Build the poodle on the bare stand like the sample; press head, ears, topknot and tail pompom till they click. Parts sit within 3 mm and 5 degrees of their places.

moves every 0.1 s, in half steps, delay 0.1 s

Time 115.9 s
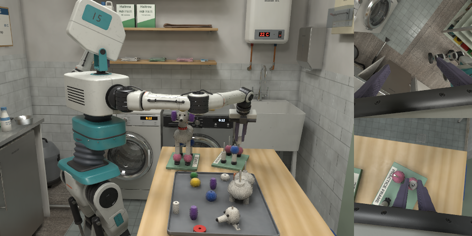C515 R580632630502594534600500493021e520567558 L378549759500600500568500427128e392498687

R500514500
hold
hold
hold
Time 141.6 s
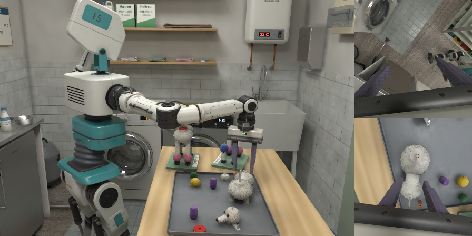C515 R564629533500600499407500536055e492568515 L377549759500600500568500427128e392498687

R502520501
R504540499503500499500
R503556499
R500560500
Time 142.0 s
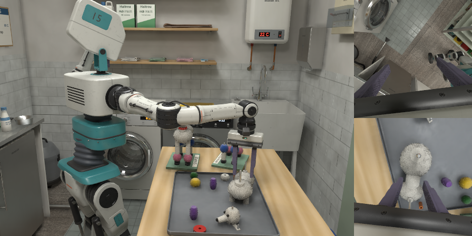C515 R565637533500600500407500536055e492568515 L378549759500600500568500427128e392498687

R500548500
R500532500
R500516500
hold
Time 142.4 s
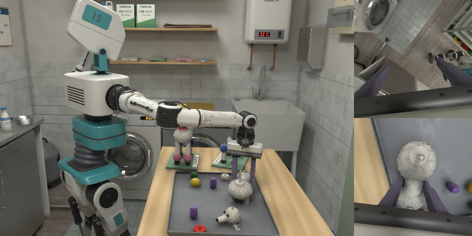C515 R565644533500600500407500536055e492568515 L378549759500600500568500427128e392498687

R500500500
R500500500500500500473
hold
hold
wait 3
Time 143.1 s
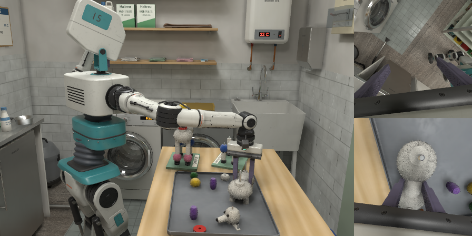C515 R565644533500600500407500536045e492568515 L377549759500600500568500427128e392498687

hold
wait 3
R500476500
R499450502500498500500
R501432504500492500500
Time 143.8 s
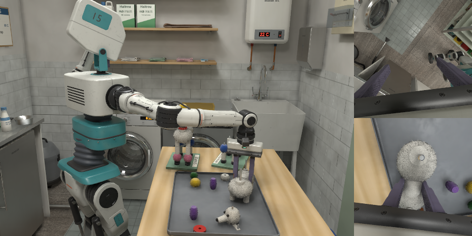C515 R565639533500600501406500535045e492568515 L378549759500600500568500427128e392498687

R503428511503484499500e501506504
R509442532507472498500
R514462555509460499500
R519480573508452500500
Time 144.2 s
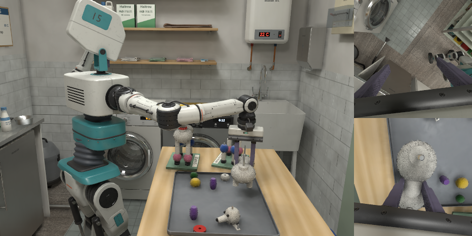C515 R567627540501600505401500516045e494568517 L377549759500600500568500427128e392498687

R522490584508446500500
R524490585509444499500
R523484581508442500500
R521476574508442502500
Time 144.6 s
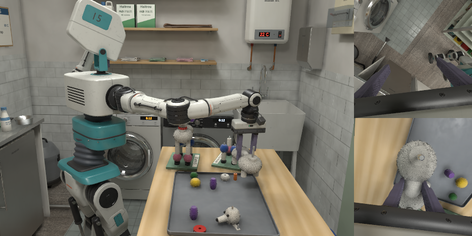C515 R571624558497599511404500473045e503565525 L377549759500600500568500427128e392498687

R520470569506442502500
R520464563504444501500
R520460557502444501500
R519456554502442501500e537472570
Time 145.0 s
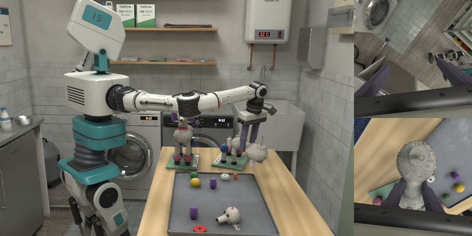C515 R576617572490599512424500435045e513562539 L378549759500600500568500427128e392498687

R516456551500442500500e532470571
R514458550501442498500e525472567
R510462549499442497500
R503466549499442497500
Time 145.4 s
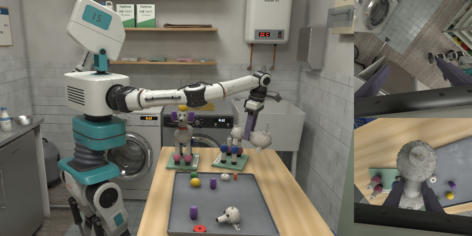C515 R579608583486599506459500409045e518556554 L377549759500600500568500427128e392498687

R498470552499442497500
R494474553499442496500
R490478553499442496500
R481484553501442496500
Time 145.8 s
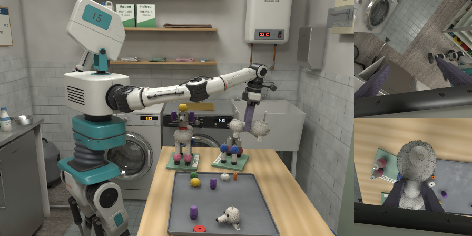C515 R577602594488599499502500400045e520552563 L378549759500600500568500427128e392498687

R478488552502442494500
R476494549502442494500
R475498547504442495500
R475506547504444495500
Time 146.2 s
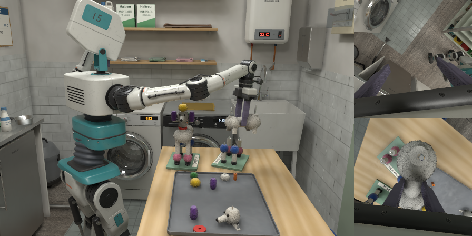C515 R572601605493600496545500411045e520552563 L377549759500600500568500427128e392498687

R476514545504444495500
R479526540505442497500
R482534530505444497500
R489536522505450497500
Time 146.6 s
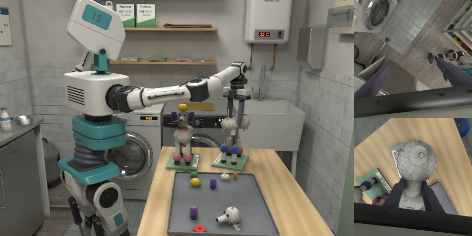C515 R568606614498600497579500438045e520555561 L377549759500600500568500427128e392498687

R494534513505458497500
R498528506504468499500
R499518502503478499500
R499508502503488499500
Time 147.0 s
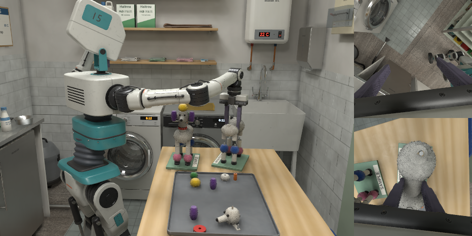C515 R567612616500600499592500460045e520557559 L378549759500600500568500427128e392498687

R500502500
hold
hold
R503510499500502500500
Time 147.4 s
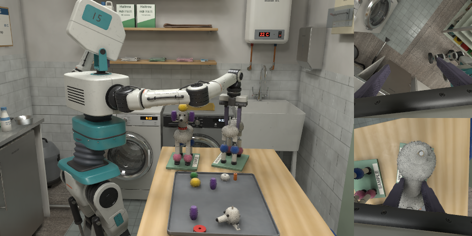C515 R567612616500600500593500462045e520558558 L378549759500600500568500427128e392498687

R503520499
R503522499500502500500
R501520498
R499520496
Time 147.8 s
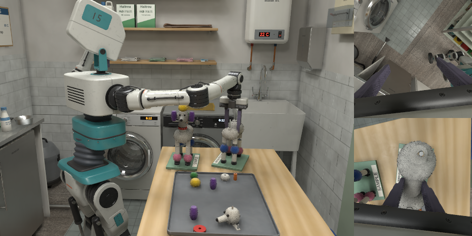C515 R567616616500600501592500461045e520559558 L377549759500600500568500427128e392498687

R499518496
R499512496
hold
hold
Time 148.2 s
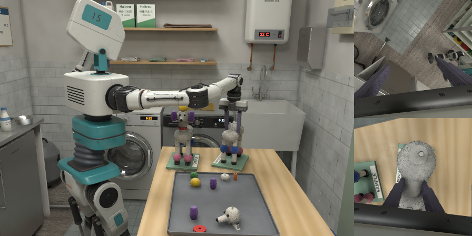C515 R567618616501600502592500461045e520560557 L377549759500600500568500427128e392498687

hold
hold
hold
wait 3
R501502498496500501510e500490506
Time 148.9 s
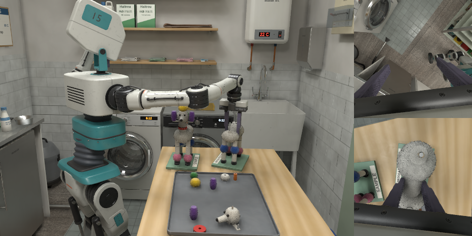C515 R567618616501600502592500461045e520560557 L377549759500600500568500427128e392498687

R501498498
hold
R501498498497502501500
hold
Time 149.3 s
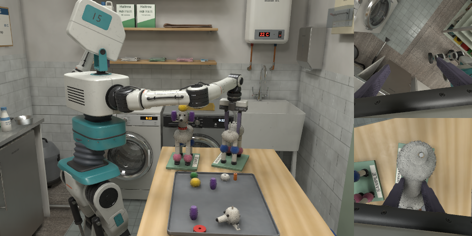C515 R567618616500600501592500461052e520559558 L377549759500600500568500427128e392498687

R499494502
R500474500
R500450500500500500496
R499424497505498497500
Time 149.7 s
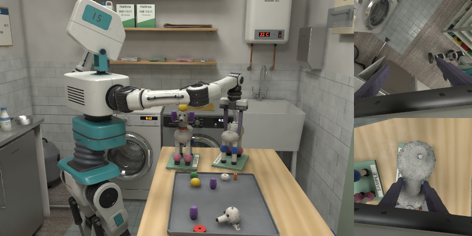C515 R567614616500600500592500460055e520557559 L378549759500600500568500427128e392498687

R496412492510496495500
R489420476514496494500
R482436457519496493500
R469460432523494493500
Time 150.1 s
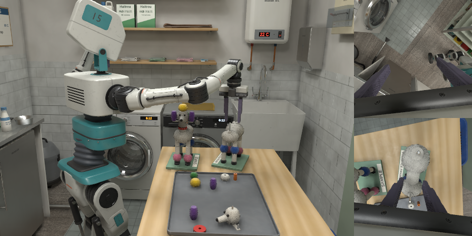C515 R566597612504600509593500463051e516554549 L377549759500600500568500427128e392498687

R458482412526492491500
R453500397526492491500
R450514392525492493500
R452524391523492495500
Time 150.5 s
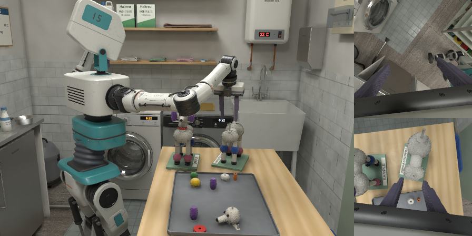C515 R557594592510595528595499468051e500565522 L377549759500600500568500427128e392498687

R457528388520492496500e396558417
R462530387518492495500e402558438
R464534386516492497500e411554455
R467536385511492499500
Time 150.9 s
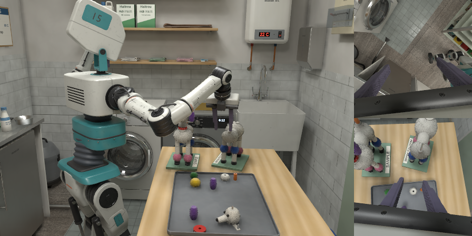C515 R548600568513589543596499473051e478577508 L377549759500600500568500427128e392498687

R471540384508492500500e429516474
R474542383504492501500e434488475
R474544381500492500500e445480481
R474544383496492501500e454476486
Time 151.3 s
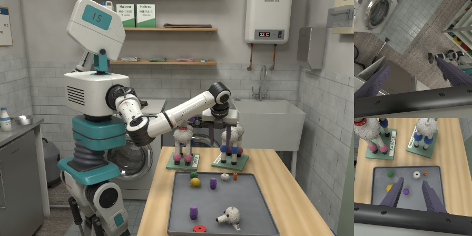C515 R541608542510587549598500479051e464578502 L377549759500600500568500427128e392498687

R470546382491494501500e464476489
R466546382487494502500e469470490
R462546381485494502500e475472492
R459546382482492503500e482486497
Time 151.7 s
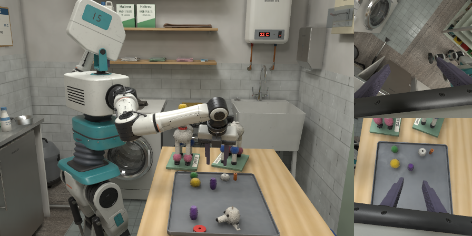C515 R534618516507589544599500484051e457572500 L378549759500600500568500427128e392498687

R457548384480492502500
R454550385478494504500
R452550386476494503500
R459546397477494501500
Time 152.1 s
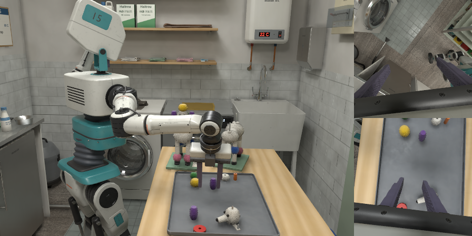C515 R525629491503595532599501489051e454570500 L377549759500600500568500427128e392498687

R465542411479494502500
R474536437483496501500e494510498
R485528462489498501500
R493514481494500500500
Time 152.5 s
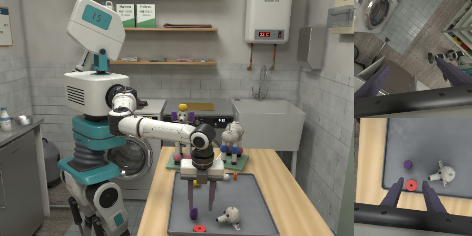C515 R518638474501598519600500493051e452571500 L377549759500600500568500427128e392498687

hold
hold
hold
R504518501
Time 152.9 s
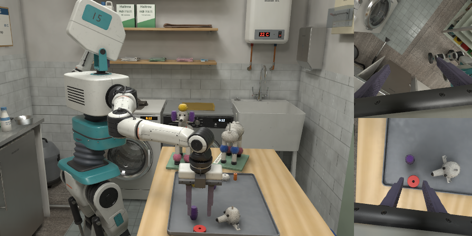C515 R517639472501599517600500493051e452571500 L377549759500600500568500427128e392498687

R506538500500498500500
R506550500
R504554501
R500544500
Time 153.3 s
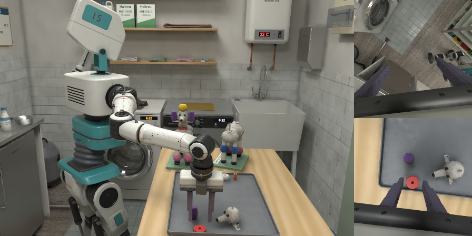C515 R518647472501599517600500494051e454575500 L378549759500600500568500427128e392498687

R498530499
R500516500
hold
hold
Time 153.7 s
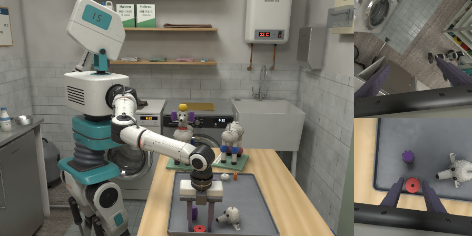C515 R518653473501599517600500494051e454577500 L377549759500600500568500427128e392498687

R500498500500500500475
hold
R500500500
hold
hold
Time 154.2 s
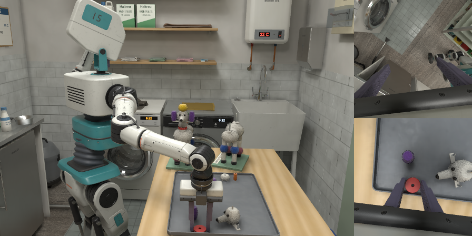C515 R518653473501599517600500494040e454577500 L377549759500600500568500427128e392498687

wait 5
R503476509
R505452518
R505440523e493482496
R509440526502500501500
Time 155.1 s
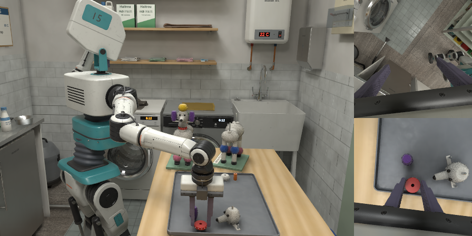C515 R519646475501599517600500494040e452573500 L378549759500600500568500427128e392498687

R518444537504502501500
R527448555506504500500
R538450581506504500500
R548452601506504500500e518494502
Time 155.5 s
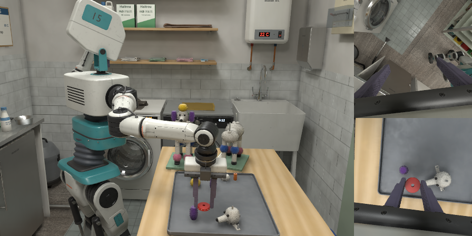C515 R523634485501598519600500491040e453569500 L377549759500600500568500427128e392498687

R553456611507506498500e529500503
R555458612509506499500e530500505
R553458613509506499500e540492506
R552458615506506500500e550494509
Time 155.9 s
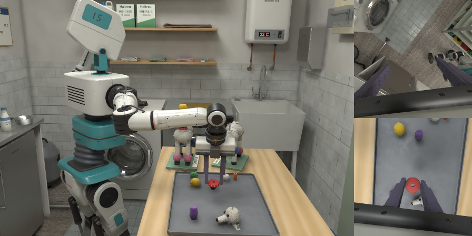C515 R535624509503597524599500488040e460569501 L377549759500600500568500427128e392498687

R552456615504506499500e557494513
R551454612504506499500e560496517
R550452610504506499500e562496522
R547452611504504499500
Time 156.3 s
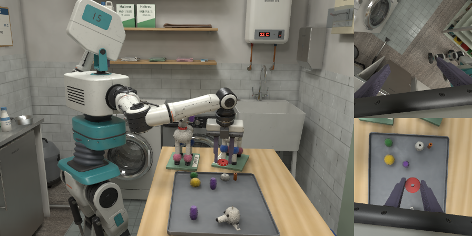C515 R546614534504596526599500483040e473567505 L377549759500600500568500427128e392498687

R547450611503504499500
R545450610500506500500
R545450612500506500500
R542454614500506500500
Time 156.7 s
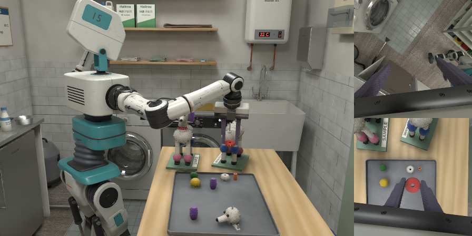C515 R556603558505596527598501479040e490565514 L377549759500600500568500427128e392498687

R539456615498506499500
R539458615498506499500
R536460618498504499500
R532462619496504499500e566482596
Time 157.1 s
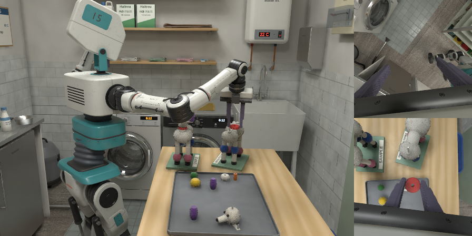C515 R565593583506597525597501475040e508563532 L377549759500600500568500427128e392498687

R529466622494506498500e558474602
R526470623494506500500
R524478623496504501500
R523484620496504501500
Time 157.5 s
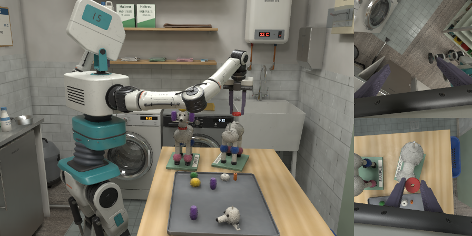C515 R571586610505598521596501471040e519557556 L377549759500600500568500427128e392498687

R519496607494504500500
R516510589494504498500
R511524558
R508528530500502500500
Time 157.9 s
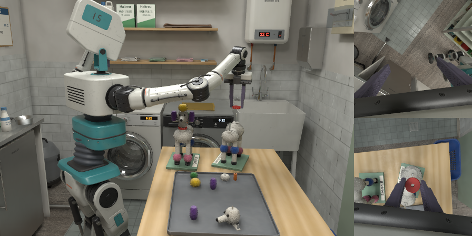C515 R574587632505599516595500469040e522554575 L377549759500600500568500427128e392498687

R503520509
hold
hold
hold
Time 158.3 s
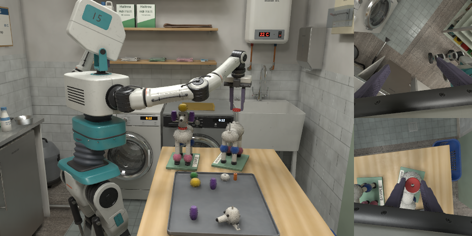C515 R575590634505599516595500468040e522555576 L378549759500600500568500427128e392498687

R498510499
R498520499
R500522500
R500518500
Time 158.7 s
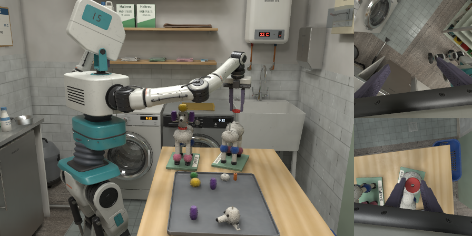C515 R575593634505599516595500468040e522557575 L377549759500600500568500427128e392498687

R500520500
R500528500
R500538500
R500542500
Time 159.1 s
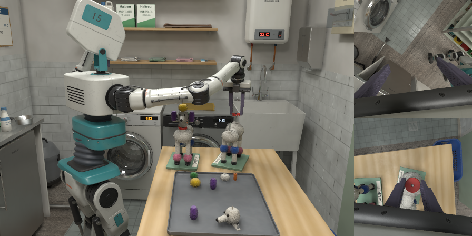C515 R575598634505599516595500468040e522560573 L377549759500600500568500427128e392498687

R500536500
R500526500
hold
hold
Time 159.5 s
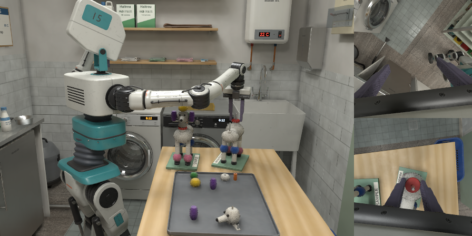C515 R575605634505598517595500468040e522563571 L377549759500600500568500427128e392498687

R500502500
hold
R500502500498500499511
hold
R500500500500500500500
hold
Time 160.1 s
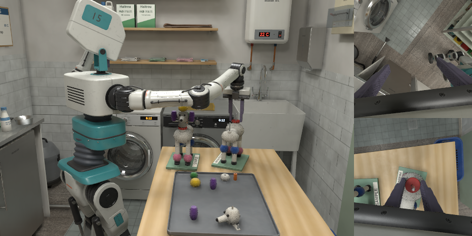C515 R575605634506599516595500468050e522563571 L377549759500600500568500427128e392498687

hold
R499498502
R500494500
R500474500
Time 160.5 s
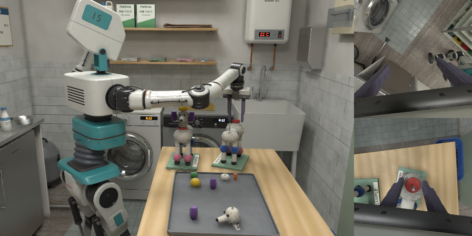C515 R575605634506599516595500468051e522562571 L377549759500600500568500427128e392498687

R500454500
R498440499500504500500
R496436492500510500497
R486446477503520499500
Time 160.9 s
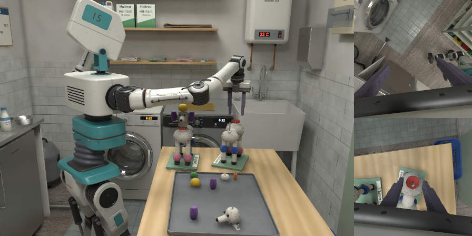C515 R574593633506599516594500465051e522557574 L377549759500600500568500427128e392498687

R473462460505528497500
R456480434505538497500
R443494413505546497500
R439506401505550497500
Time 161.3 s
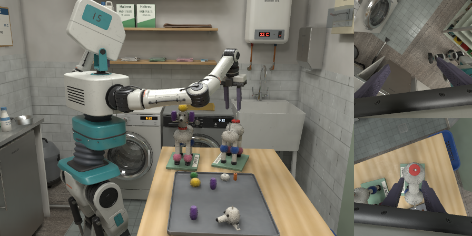C515 R566587620514598517580499440048e519559555 L378549759500600500568500427128e392498687

R439516395504550499500
R445530395504548499500
R454546398502546501500
R470564403499544502500
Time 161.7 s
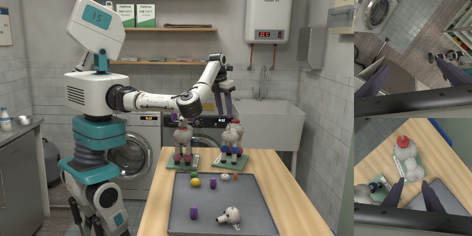C515 R554593598522597513553499415048e507564531 L377549759500600500568500427128e392498687

R483580407499544504500
R493592414499542504500
R498598420498540506500e445502449
R502602425498540506500e457504463
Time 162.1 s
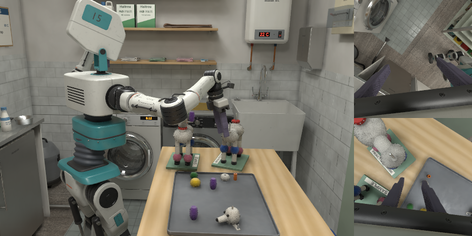C515 R552613579523597505524500403048e493564516 L377549759500600500568500427128e392498687

R506602435500538506500
R505592445500532506500
R503582457498526506500
R502562473499518504500
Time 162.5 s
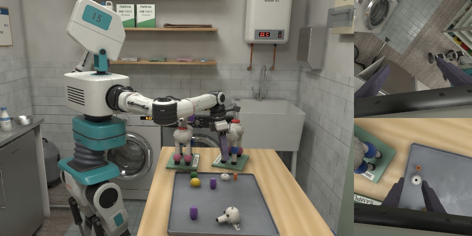C515 R553633566519598499499500400048e488564512 L377549759500600500568500427128e392498687

R500544487501512503500
R499522496
hold
hold
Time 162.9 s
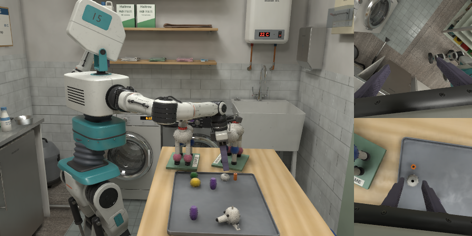C515 R553639565518598499493500400048e488564512 L377549759500600500568500427128e392498687

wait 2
R500518500497500501500
R502536501
R502550501
R500552500
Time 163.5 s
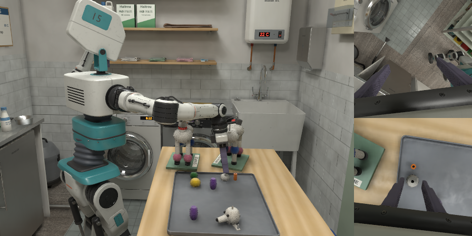C515 R553644565517599498494499400048e490564514 L377549759500600500568500427128e392498687

R499542497
R500528500
R500514500
hold
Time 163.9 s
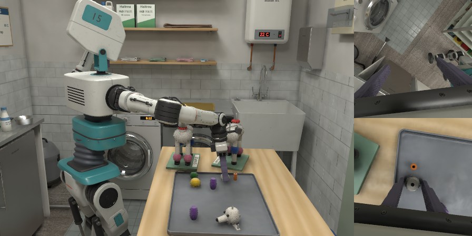C515 R553652565517599498494499400048e491564515 L377549759500600500568500427128e392498687

hold
R500500500500500500476
hold
hold
hold
